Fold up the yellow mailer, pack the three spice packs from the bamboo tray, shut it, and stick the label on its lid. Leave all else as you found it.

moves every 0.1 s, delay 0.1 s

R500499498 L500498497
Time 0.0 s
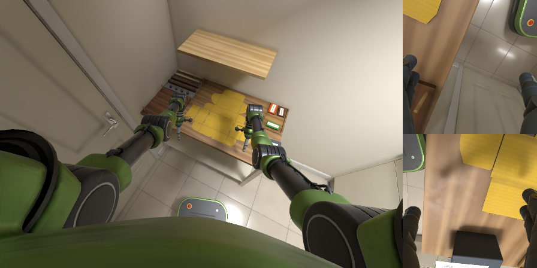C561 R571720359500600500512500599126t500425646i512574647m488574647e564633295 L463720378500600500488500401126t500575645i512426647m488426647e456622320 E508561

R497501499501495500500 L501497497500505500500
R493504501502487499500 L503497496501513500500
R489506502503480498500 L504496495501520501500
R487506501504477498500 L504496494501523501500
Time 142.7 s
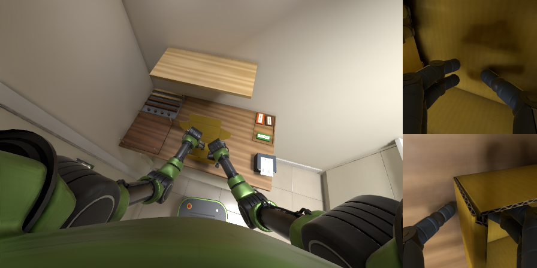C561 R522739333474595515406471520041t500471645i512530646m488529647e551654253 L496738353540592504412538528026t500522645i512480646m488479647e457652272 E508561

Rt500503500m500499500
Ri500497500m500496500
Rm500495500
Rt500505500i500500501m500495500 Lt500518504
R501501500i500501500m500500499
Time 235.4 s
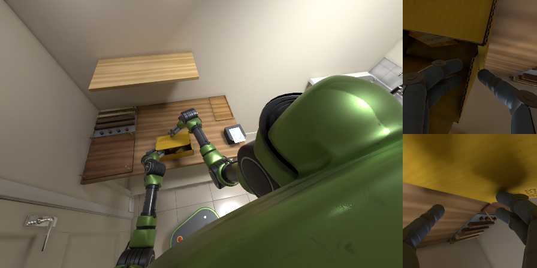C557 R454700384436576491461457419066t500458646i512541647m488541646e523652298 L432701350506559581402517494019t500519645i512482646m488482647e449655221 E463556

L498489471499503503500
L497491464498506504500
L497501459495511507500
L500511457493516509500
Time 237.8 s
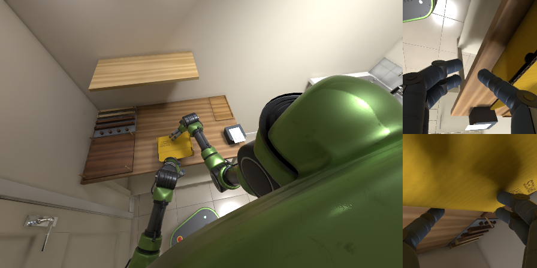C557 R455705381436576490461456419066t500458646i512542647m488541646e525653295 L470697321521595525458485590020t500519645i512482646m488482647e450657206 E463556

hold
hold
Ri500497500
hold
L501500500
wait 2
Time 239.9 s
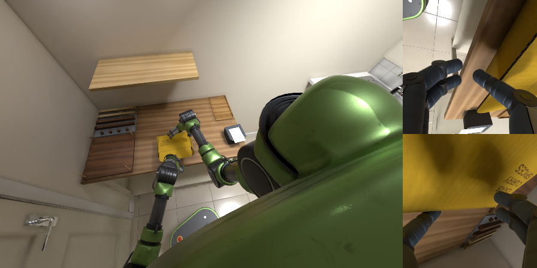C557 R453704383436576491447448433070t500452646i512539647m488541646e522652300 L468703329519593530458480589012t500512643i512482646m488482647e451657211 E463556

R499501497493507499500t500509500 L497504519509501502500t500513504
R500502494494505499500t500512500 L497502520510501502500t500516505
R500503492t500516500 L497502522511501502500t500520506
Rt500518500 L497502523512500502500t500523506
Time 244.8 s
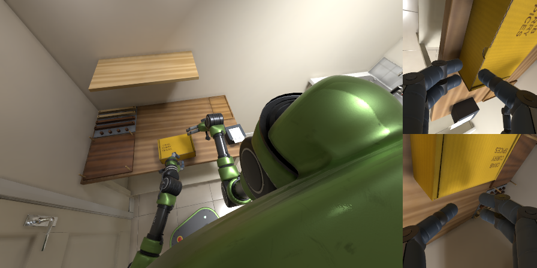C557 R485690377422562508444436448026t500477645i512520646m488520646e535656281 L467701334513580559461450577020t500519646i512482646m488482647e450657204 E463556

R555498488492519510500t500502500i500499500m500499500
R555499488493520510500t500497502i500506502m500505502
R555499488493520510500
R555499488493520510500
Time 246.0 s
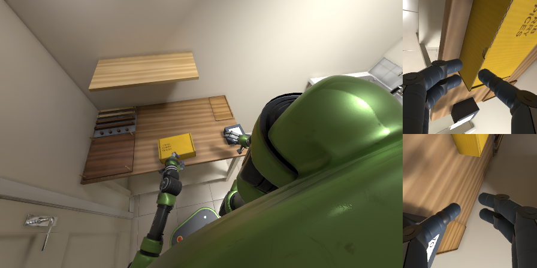C557 R541689368425541552457410508023t500479645i512519647m488519647e532656266 L467701335513580559461450577020t500519646i512482646m488482647e450657204 E463556

R554500487493520510500
R553500487493520511500
R552500487493519510500
R547500487493518509500
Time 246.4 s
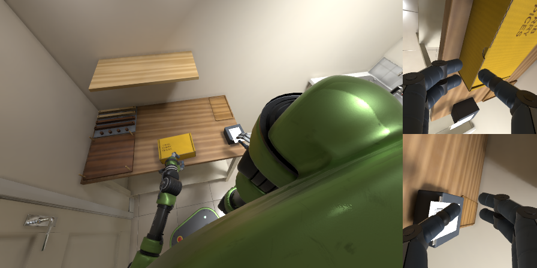C557 R562690364435536567475407526023t500479645i512519647m488519647e533657270 L467701335512580559461450577020t500519646i512482646m488482647e450657204 E463556

R540500489494515508500
R526500493496510505500
hold
hold
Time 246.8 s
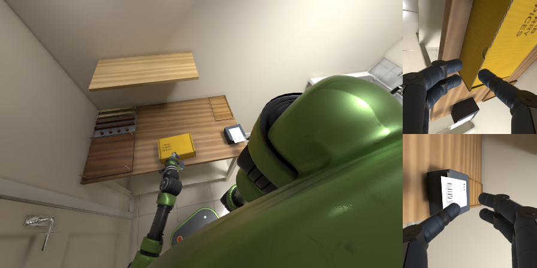C557 R573690362442536573485407534023t500479645i512519647m488519647e535657272 L467701335512580559461450577020t500519646i512482646m488482647e449657204 E463556

hold
hold
hold
R500511499504500501500
R500523499508500502500
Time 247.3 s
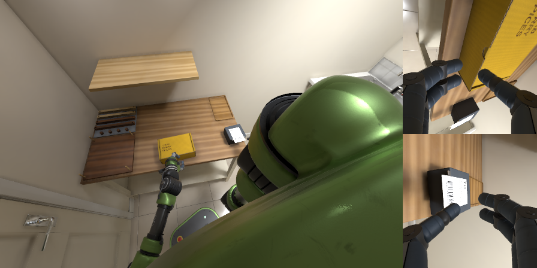C557 R573690362443536574485407534023t500479645i512519647m488519647e536657273 L467701335512580559461450577020t500519646i512482646m488482647e450657204 E463556

R500536499511500503500
R499542500513500503500
R496541504513500503500
R493535508511500503500
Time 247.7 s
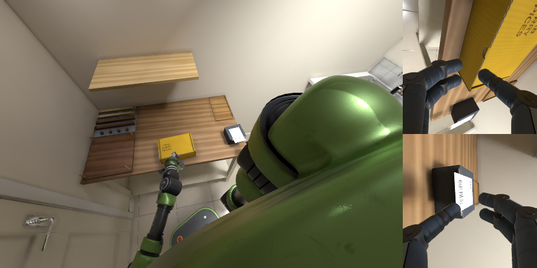C557 R573704363441522578489403520023t500479645i512519647m488519647e536657273 L467701335512580559461450577020t500519646i512482646m488482647e450657204 E463556

R489525513508500502500
R486516516506500501500
R486508518
R486502517
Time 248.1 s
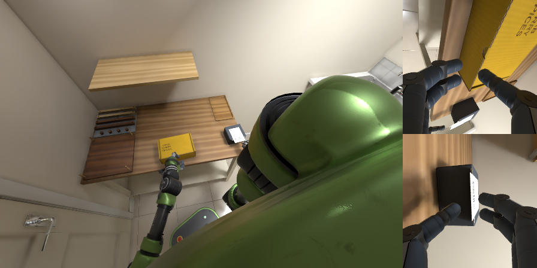C557 R569710367440514579492401512023t500479645i512519647m488519647e537657274 L467701335512580559461450577020t500519646i512482646m488482647e449657204 E463556

R488500515
R490499512
R493499508
hold
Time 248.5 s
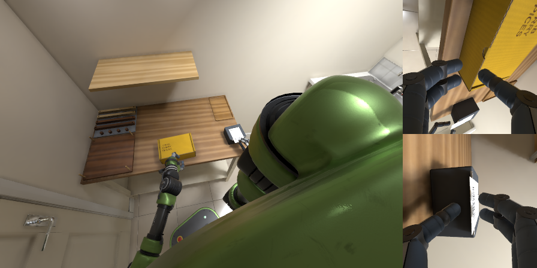C557 R565711373440514579491401511023t500479645i512519647m488519647e538657275 L467701335512580559461450577020t500519646i512482646m488482647e450657204 E463556

hold
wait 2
Rt500504500i500495500m500495500 Lt500508500i500491500m500491500
Lt500509500i500490500m500490500
Rt500504500i500495500m500495500
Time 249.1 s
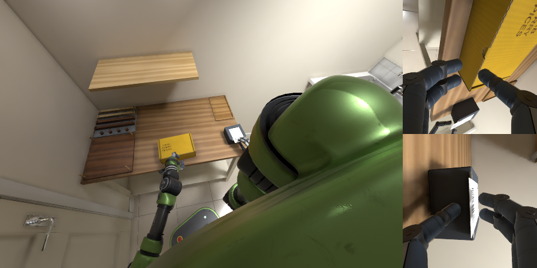C557 R565711373440514579491401511022t500480645i512519647m488519647e538657275 L467701335512580559461450577022t500521646i512481646m488481647e450657204 E463556

Rt500504500i500495500m500495500 Lt500504500
Rt500504500i500495500m500495500
Rt500504500i500495500m500495500
Rt500505500i500495500m500494500
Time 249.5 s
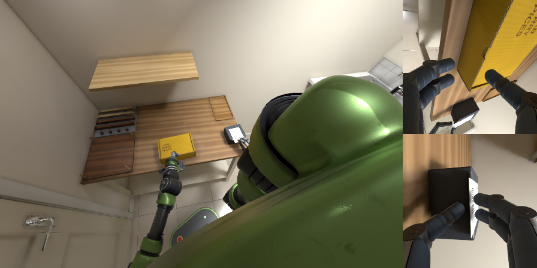C557 R565711373440514579491401511011t500485645i512513647m488513647e538657275 L467701335512580559461450577039t500528646i512472646m488472647e450657204 E463556

Rt500504500i500495500m500494500
Rt500505500i500495500m500494500
Rt500505500i500495500m500499499
Rt500505500i500500499m500500499
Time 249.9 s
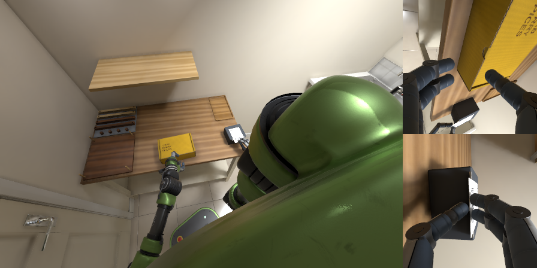C557 R565711373440514579491401511001t500490645i512508647m488508648e538657275 L467701335512580559461450577039t500529646i512472646m488472647e450657204 E463556

Rt500501499i500497498m500495498
Rt500504497i500494497m500492497
Rt500504497i500493497
Ri500494498
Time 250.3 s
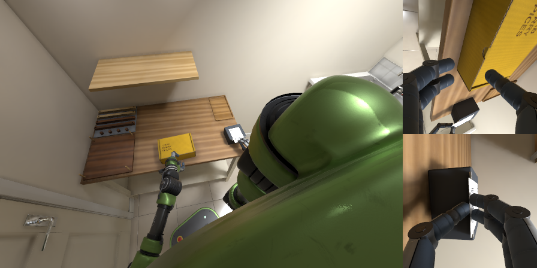C557 R565711374440514579491401511000t500492645i512507647m488507647e538657275 L467701335512580559461450577039t500529646i512472646m488472647e450657204 E463556

Rt500505498
R500497498
R501491498
R501484497m500494498
R502478496
R503472494
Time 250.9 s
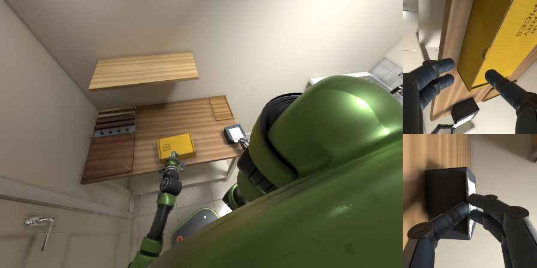C557 R565708373440514579491401511000t500492645i512507647m488505646e537657274 L467701335512580558461450577039t500529646i512472646m488472647e450657204 E463556

R505466492499500500500
R501462492499498500500
R495460493498495500500
R484465495499489500500
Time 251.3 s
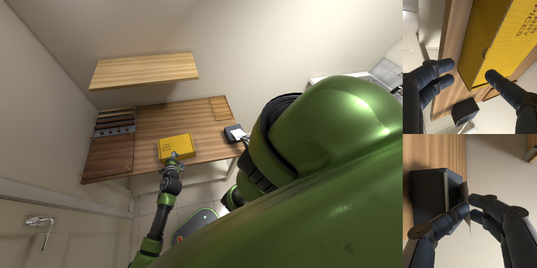C557 R566698372440515579491401512000t500492645i512506647m488505647e535657272 L467701335512580559461450577039t500529646i512472646m488472647e449657204 E463556

R472475497499483500500
R462485500501479500500
R457492501501477501500
R454495501501476501500
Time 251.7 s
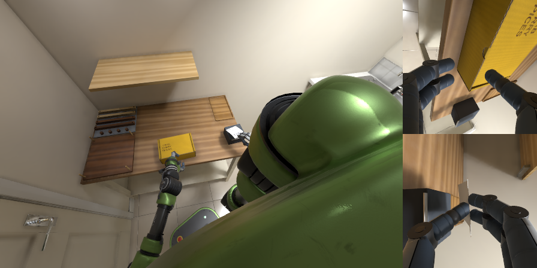C557 R558689370428517568489401512000t500492645i512506647m488505647e536657273 L467701335512580559461450577039t500529646i512472646m488472647e450657204 E463556

R453496501501476501500
R452497501500476501500
R452497501500477500500
R451498500500477500500 L498497503497498497500
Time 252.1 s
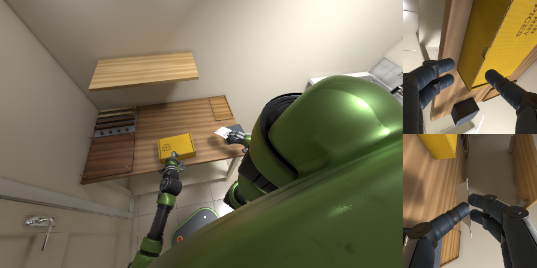C557 R541688371412515545487401508000t500492645i512506647m488505647e538657276 L467701335512580559461450577039t500529646i512472646m488472647e450657204 E463556

R451499500501477500500 L495493509493494493500
R450499501501476501500 L492488516489490489500
R450499501500476501500 L491486519486488488500
R450498501500476500500 L491484520485489487500
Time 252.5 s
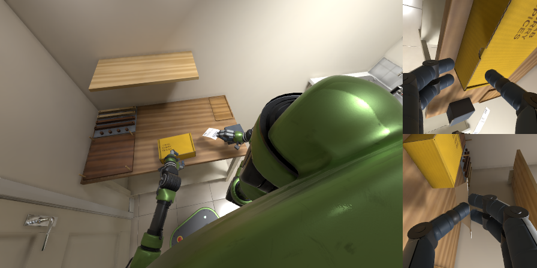C557 R524687370403515520486401504000t500492645i512506647m488505647e540656282 L465700337515583554453457578039t500529646i512472646m488472647e450657209 E463556

R450498501500477500500 L490484520484489487500
R450498500501477500500 L489484519484490486500
R449498500501477500500 L489483519484490486500
R449498500501476500500 L489483518484490486500
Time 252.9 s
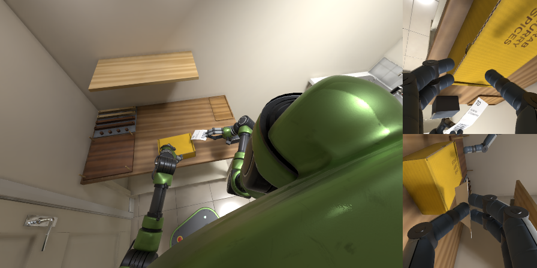C557 R507687370401514492485401500000t500492645i512506647m488505647e540655290 L462695344522588541438480576039t500529646i512472646m488472647e452655222 E463556

R448499500500476500500 L488483519484490486500
R448500499500477499500 L488483519484490486500
R448502499500477499500 L488483519483491486500
R451504498501479498500 L488483518483491486500
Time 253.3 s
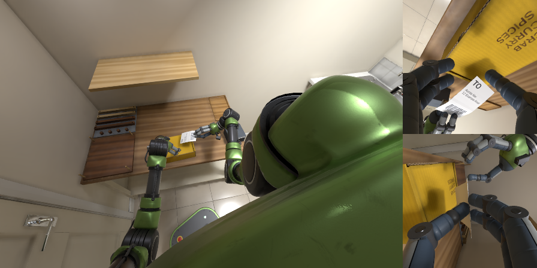C557 R490687369408515465486401495000t500492645i512506647m488505647e537652302 L459690350534590527428506569039t500529646i512472646m488472647e451651237 E463556

R457504498501481498500 L488483517484491486500
R468504498501486498500 L490485513487492489500
R482501498 L493490507492495493500
hold
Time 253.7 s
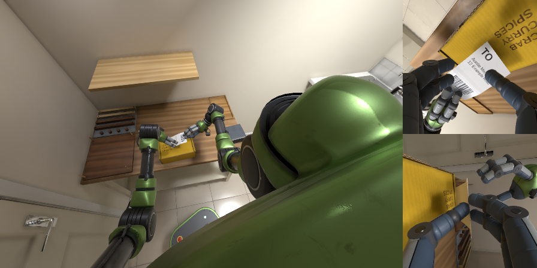C557 R475689368419516444486401492000t500492645i512506647m488505647e531647313 L455684356546587515424530558039t500529646i512472646m488472647e448644252 E463556

hold
hold
hold
hold
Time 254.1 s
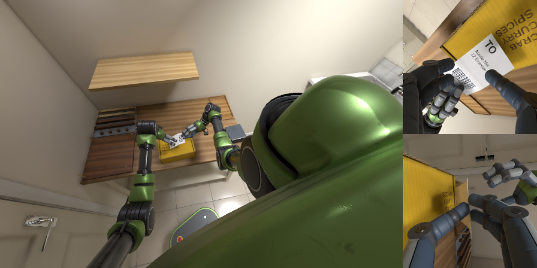C557 R473689368420517442486401491000t500492645i512506647m488505647e530647314 L454683357548587513424534556039t500529646i512472646m488472647e447642254 E463556

hold
R499500500
L499499499
hold
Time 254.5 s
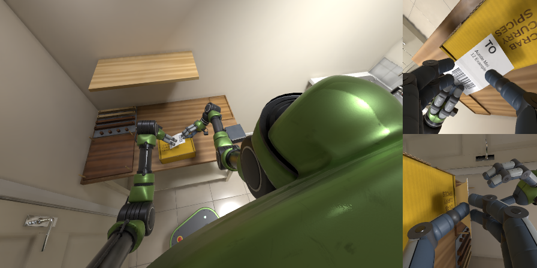C557 R473689368420517443485401491000t500492645i512506647m488505647e530647314 L454683357548587513424534556039t500529646i512472646m488472647e447642254 E463556

hold
R500499499i500497499m500495498
hold
hold
R500507498
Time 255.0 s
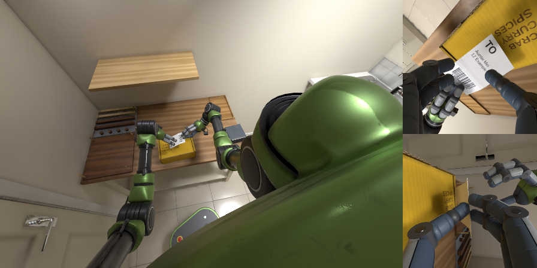C557 R473689368420517443486401491000t500492645i512506647m488505647e530646315 L454683357548587513424534556039t500529646i512472646m488472647e447642254 E463556

R500515498
R500519498500500499500
R500518499501500497500 L501501498
R501514499502500493500 L503509499
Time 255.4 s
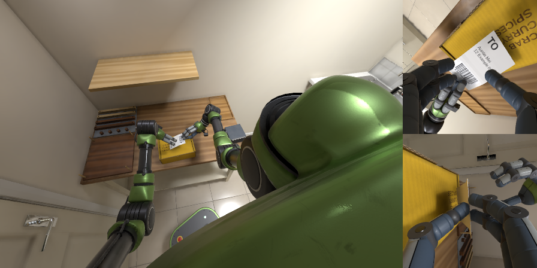C557 R473693368420517442485401491000t500492645i512507647m488505647e529646316 L454683357548587513424534556039t500529646i512472646m488472647e447642254 E463556

R503511499503500489500 L506518500
R504507500504500487500 L509527500
R505505500504500487500 L511532501
R503502499503500491500 L511533501
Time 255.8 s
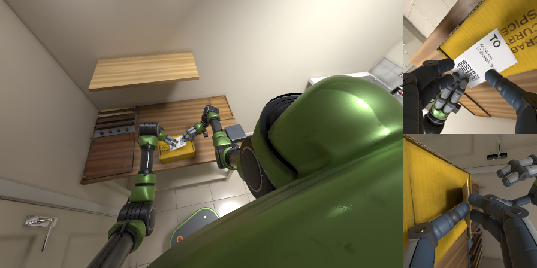C557 R474698369422527443475404488000t500492645i512507647m488505647e529646315 L456689358548587513424534556039t500529646i512472646m488472647e447642254 E463556

L510530501
L508524501
L506519500
L503514499
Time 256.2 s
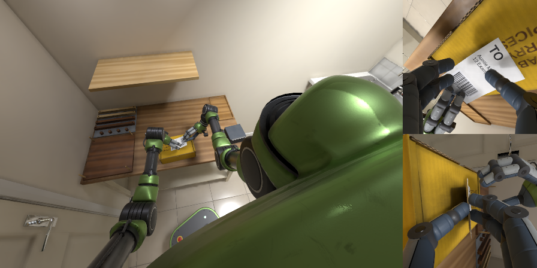C557 R475699369425534444468406486000t500492645i512507647m488505647e528647314 L459699359548587513424534556039t500529646i512472646m488472647e449642255 E463556

L502512499
L501510499
L502510498
Lt500503501
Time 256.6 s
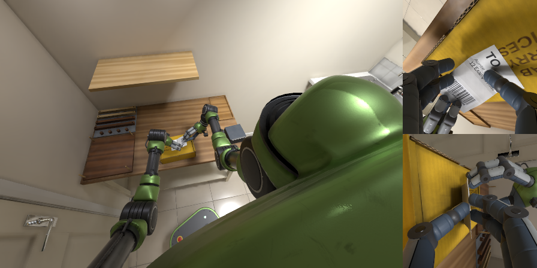C557 R475699369425534444468406486000t500492645i512507647m488505646e528647314 L460703359548587514424533556037t500526645i512472646m488472647e449642255 E463556

L503509497t500505501
Lt500506502
Lt500507502
Lt500508503
